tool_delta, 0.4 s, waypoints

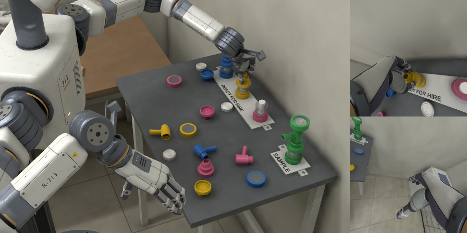R -58 867 732, 0 100 0, 99 0 -14, 96, tips 15 -12 123, 21 106 124, 4 106 125, -13 107 122, -28 104 102. L 227 1100 1463, 0 100 0, -53 0 -84, 27, tips 16 -25 124, 24 -66 125, 6 -68 125, -10 -40 63, -21 -40 57. Base. Camera 1186, -1 66 75, 100 1 0

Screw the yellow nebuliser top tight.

R500500500500500500500 L499500500499500593485t502466487i498516494m500518493r500500496l500500497 B500500500
